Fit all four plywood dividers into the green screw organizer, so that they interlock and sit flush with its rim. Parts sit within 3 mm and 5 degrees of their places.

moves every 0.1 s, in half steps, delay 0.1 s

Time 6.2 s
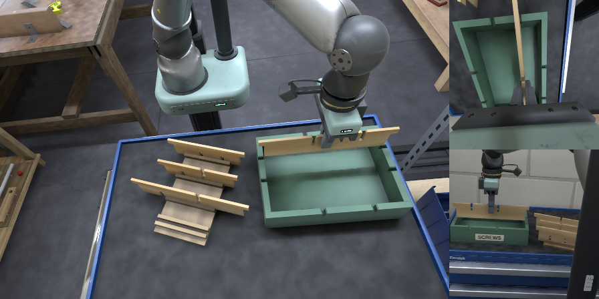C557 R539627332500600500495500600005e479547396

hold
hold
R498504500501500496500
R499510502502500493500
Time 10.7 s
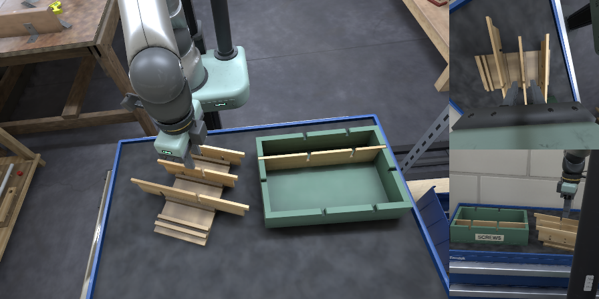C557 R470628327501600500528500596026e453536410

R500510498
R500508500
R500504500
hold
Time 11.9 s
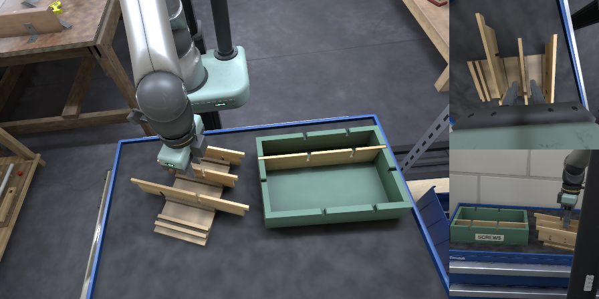C557 R469640327500600501529499596026e456538405

R500524500
R500512500
R500506500
hold
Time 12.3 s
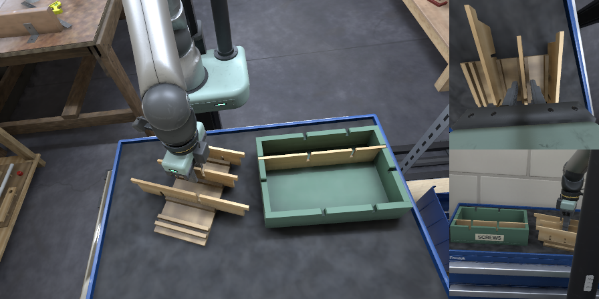C557 R469644327500600501529500596026e456539403

hold
R500500502500500500474
hold
hold
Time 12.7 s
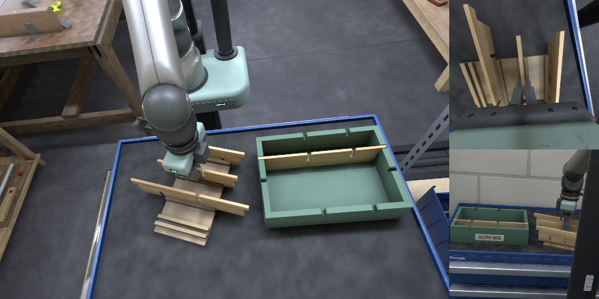C557 R469644327500600501529499596005e456539403

hold
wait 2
R500480500
R500456500
R502430500
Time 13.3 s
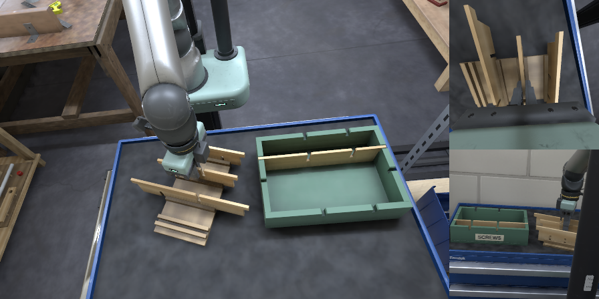C557 R469641327500600501529499596005e456538405

R508416498500502500500
R527430499500510500500
R547456498500518500500
R576478497500530500500
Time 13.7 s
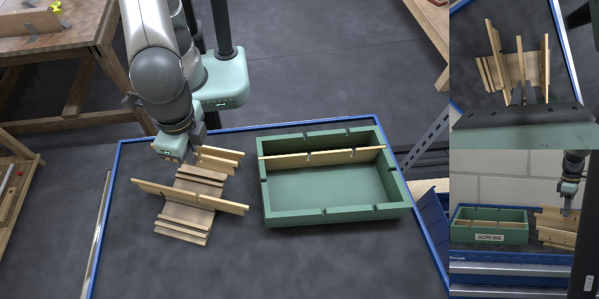C557 R472626327500600500532500595005e455536410

R600494497500540500500
R617500497500546500500
R625502495500550500500
R627502496500552498500
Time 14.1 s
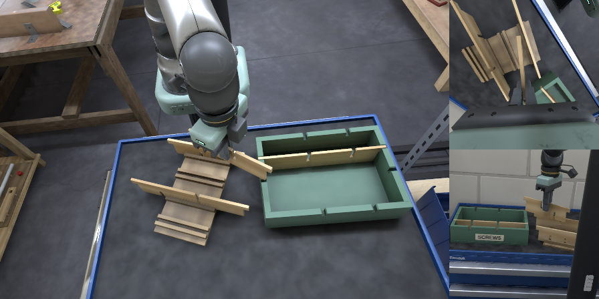C557 R496623326499600500562500579005e464539405

R629502496501552498500
R627500496500552500500
R627500496500552500500
R627500496500552498500
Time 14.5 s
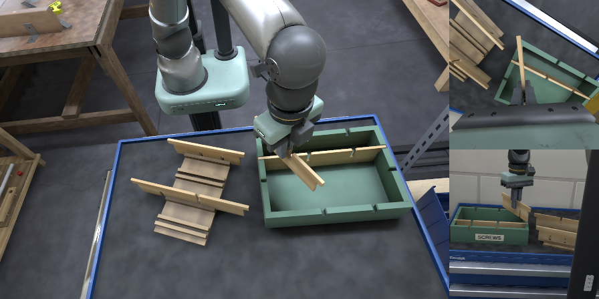C557 R525623325499600501588500548005e478546397

R623500495500550498500e578546476
R609500497500544498500
R588502498500536498500
R557502498500524500500
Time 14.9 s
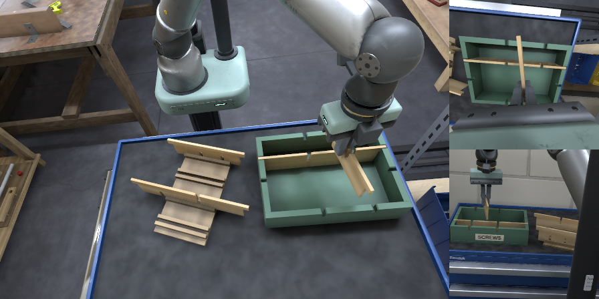C557 R551623325500600501599499514005e493557392

R535502499500514500500
R516506500
R504512499
R500516500
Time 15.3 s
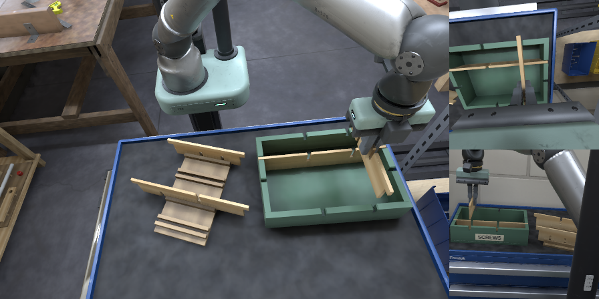C557 R558625324501600501600499505005e497560391

R500514500
R500510500
R498506500
hold
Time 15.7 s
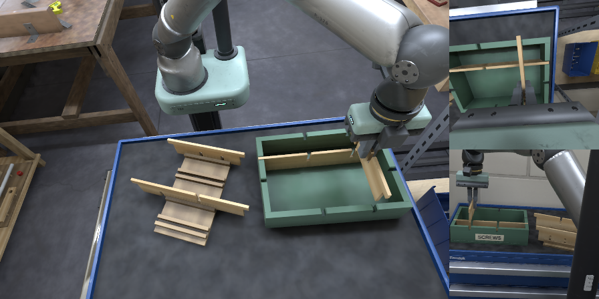C557 R558627324501600501600499505005e497560391

hold
hold
R500506498502502500500
R498512499506502500500
R498516500508500500500
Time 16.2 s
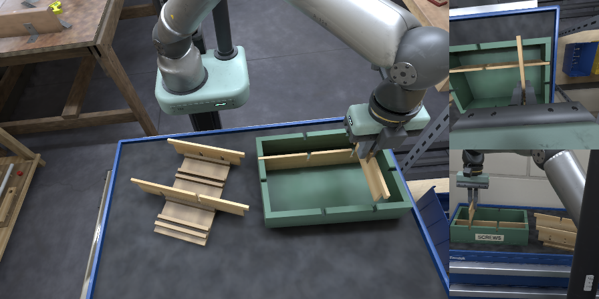C557 R557628324501600502600499504005e497561390

R500516500508498500500
R500516500
R502516500
R501514498
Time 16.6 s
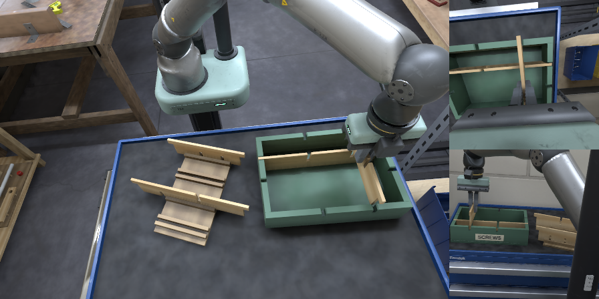C557 R557632324500600507600499505005e497563388

R501512496
R499514496498502500500
R498518500492502500500
R499526502491500498500
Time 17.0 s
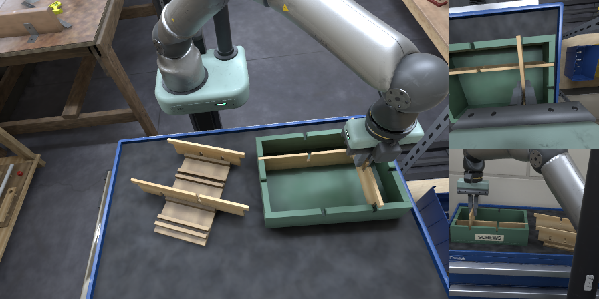C557 R557635324500600505600499504005e498562388

R499528502494500500500
R500528500496500501500
R500524500
R498520500
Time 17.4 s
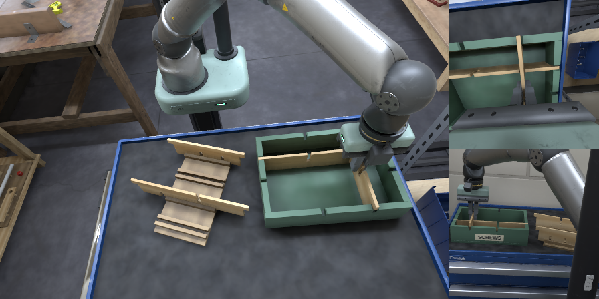C557 R557641324501600501600499505005e498562389

R500516500
hold
hold
R500500500
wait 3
R500500500500500500521
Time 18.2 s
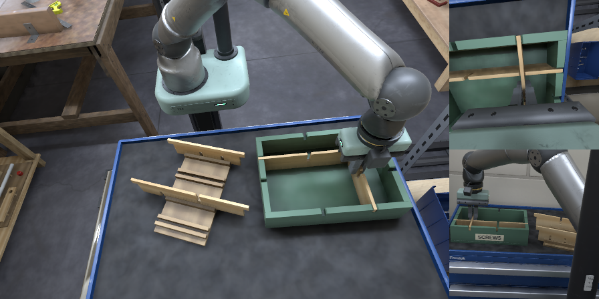C557 R557644324501600501600499505005e498562389

hold
hold
hold
hold
R500488500
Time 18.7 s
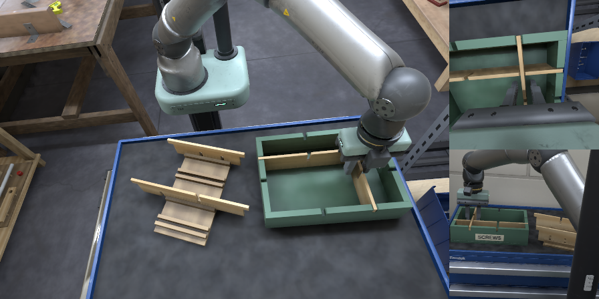C557 R557644324501600501600499505026e498562389

R500472500
R496446499
R491424498500496500500
R476430496500490500500
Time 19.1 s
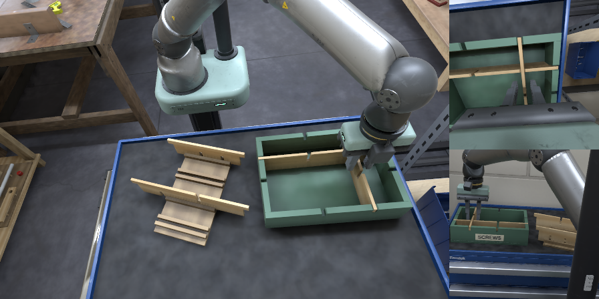C557 R557635324501600501600499505026e496560391

R459452492500482500500
R434474486500470500500
R411492483500460500500
R396498481500454500500
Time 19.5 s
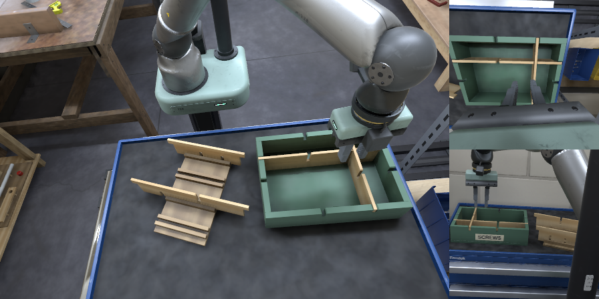C557 R545625322501600501597499523026e487553392

R387500479500452500500
R383500478500450500500
R381500477500448502500
R383500478500448502500
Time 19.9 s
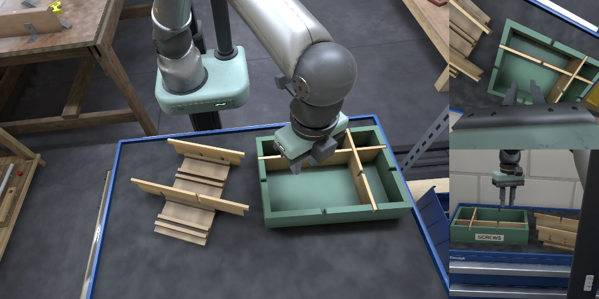C557 R519625317501600501582499558026e473546393

R385502478500448500500
R385504478498448500500
R387506479499450502500
R402508482500458502500
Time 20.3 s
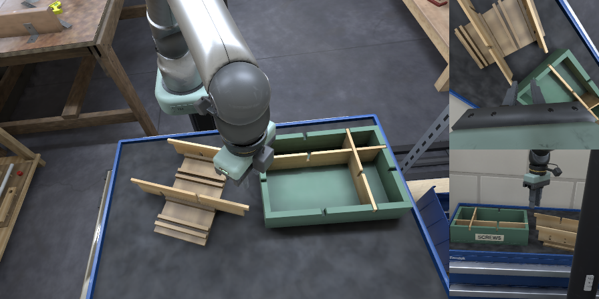C557 R494626312500600500552500585026e462543394

R419508483500466500500
R444506490500474500500
R466504494500484500500
R486508495
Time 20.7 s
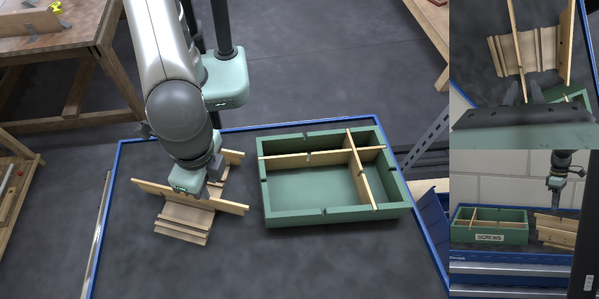C557 R478628309500600500531500595026e457543393

R496510499500498500500
R500510500
R500506500
R500504500
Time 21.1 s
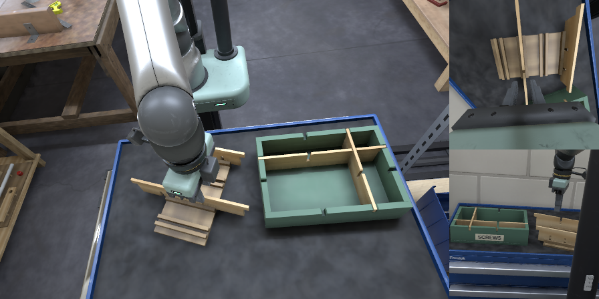C557 R476630309500600500529500596026e457543393

hold
hold
R500512502
R500524502499500502500
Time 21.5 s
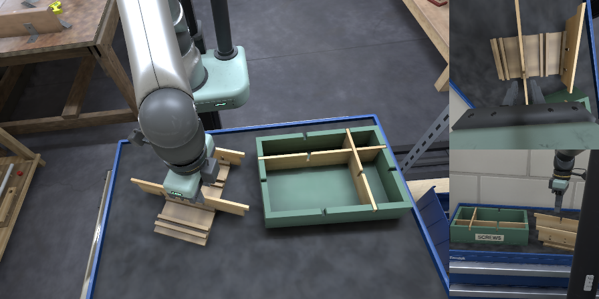C557 R476630309500600500529500596026e457543392

R500536502
R500544502
R500544500
R500536498
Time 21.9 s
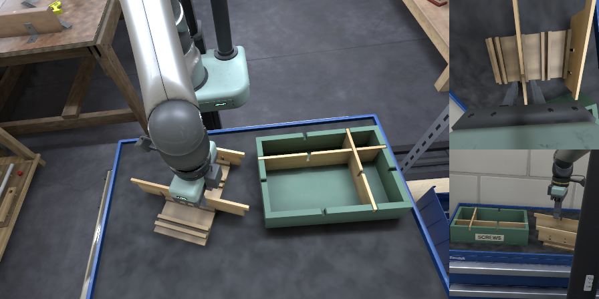C557 R477639309499600500529500596026e458545390

R500524500
R500514500
R500506500
hold
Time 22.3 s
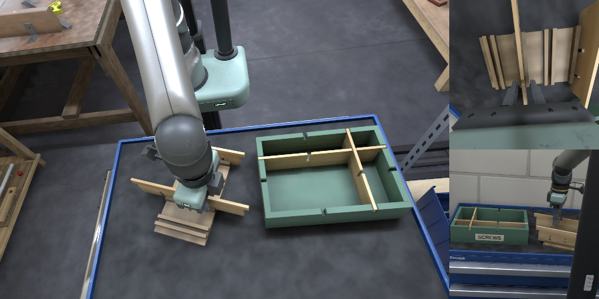C557 R477644309499600500529500596026e458545389

R500500500500500500474
hold
hold
hold
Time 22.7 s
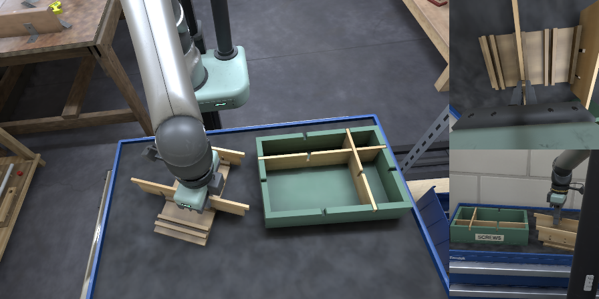C557 R477644309499600500529500596005e458545389

hold
hold
R500480500
R500458500
R500432500
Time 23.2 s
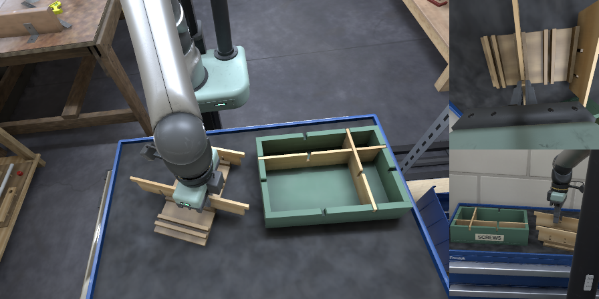C557 R477639309499600500529501596005e458545390

R502418501500504500500
R511428503500518500500
R521452503500532500500
R534478504502550500500
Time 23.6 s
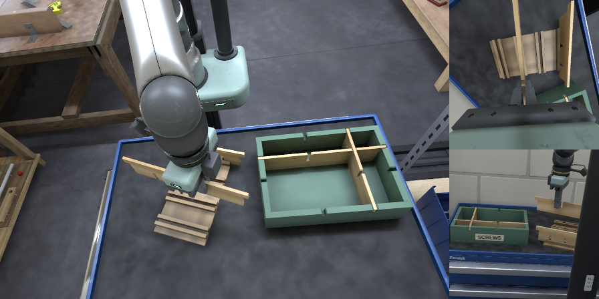C557 R479624310499600499541501591005e458542395

R545494507502566500500e530502503
R552500509500578500500
R556500510500586500500
R556500510500588500500
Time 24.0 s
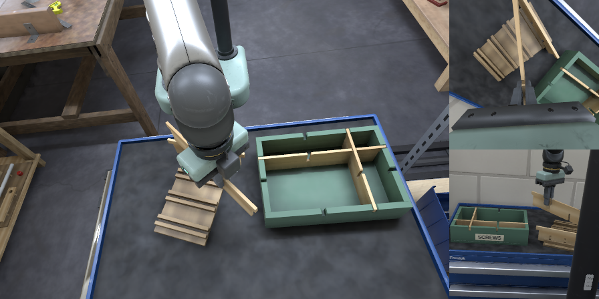C557 R490623312500600500585500553005e464543395

R558500510500588500500
R558500510500588500500
R558500510500590500500
R558500510500590500500
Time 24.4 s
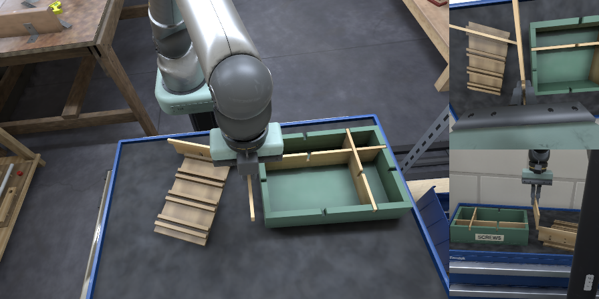C557 R503623314500600501599500487005e471544396

R558500510500588498500
R558500510500588498500
R558500510502590500500
R558500510502588500500
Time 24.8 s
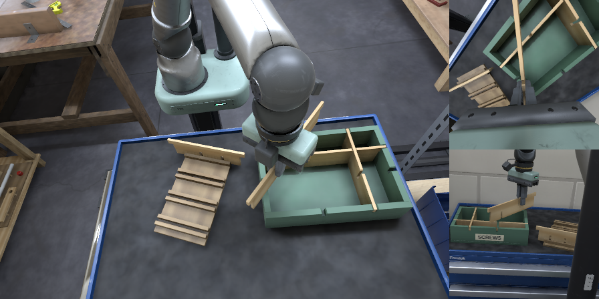C557 R516623316501600501568500426005e479547396

R556500508500586500500
R548500508500576500500
R539500507500560500500
R526500504500542498500
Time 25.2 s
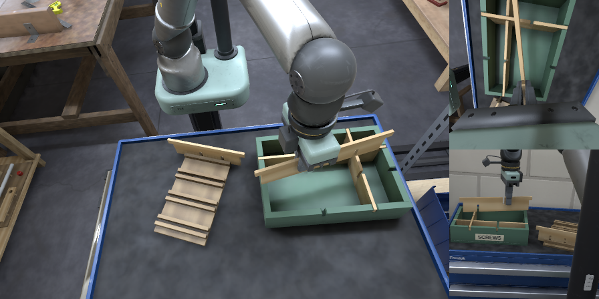C557 R527623318501600501517500401005e486550397

R516500504500526498500
R507508502500512500500
R502514500
R500516500
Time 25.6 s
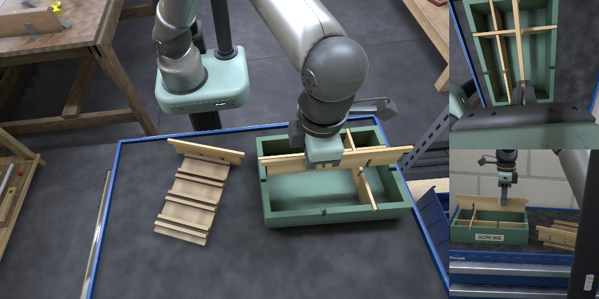C557 R529625318501600500505500400005e488550397

R500512500
R500508500
R500506500
hold
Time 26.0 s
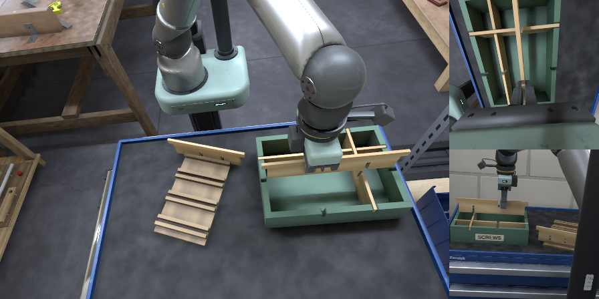C557 R529627318501600500505500400005e488551397

hold
hold
R500506498500500498500
R499512496501500496500
R500516498501500496500
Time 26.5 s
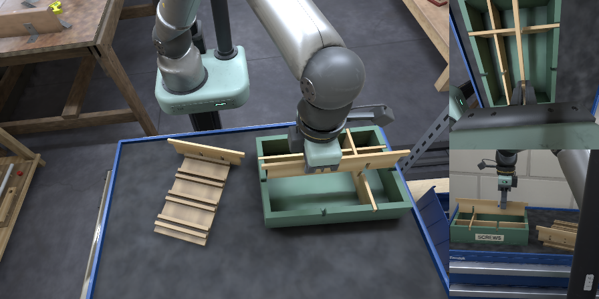C557 R529628318502600500505500400005e488551397

R500518500499500496500
R502518500
R500516500
R498514500
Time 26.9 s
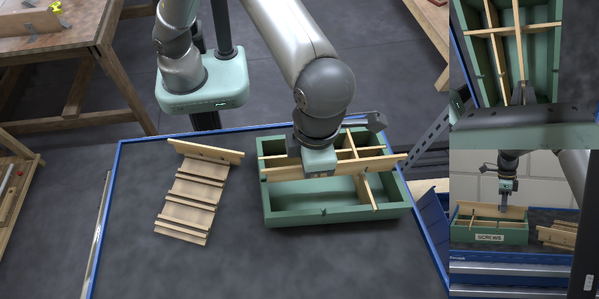C557 R529632318504600500505500400005e488551396

R496510499
R496512499500500502500
R500518500501500504500
R500526500500502506500
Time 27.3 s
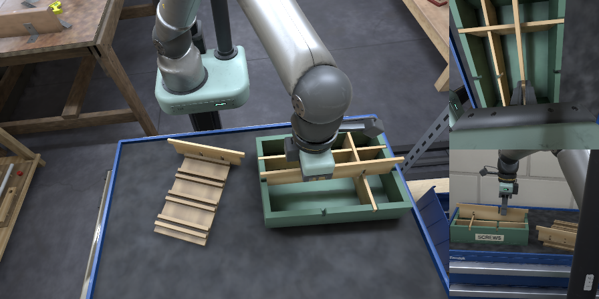C557 R529635318503600500505500400005e489552395

R500530500
R500528500
R500524500
R500518500
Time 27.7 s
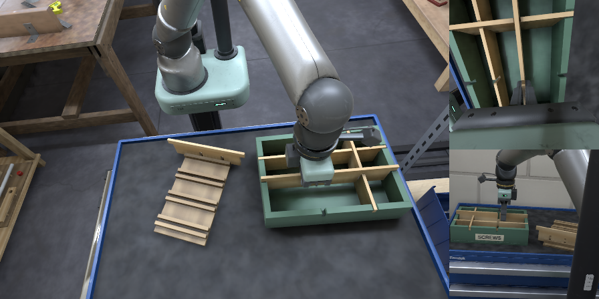C557 R529641318501600500504500400005e490553394

R500512500
R500506500
hold
hold
